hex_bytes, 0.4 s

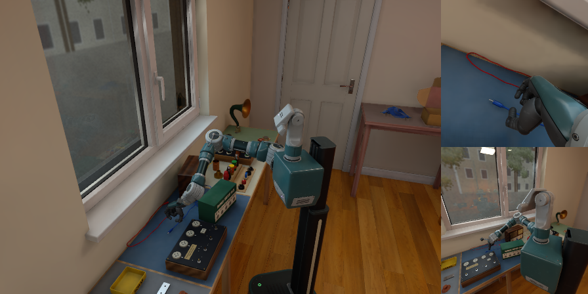R -250 1040 1234, -11 97 -20, -87 0 49, 11, tips 18 28 106, 17 66 108, 7 43 74, -10 40 66, -21 39 59. Base. Camera 1084, 0 45 90, 100 1 0

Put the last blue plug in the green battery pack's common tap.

86E80D896800800800E1F800800800800800800800800800800800800800800800800800800
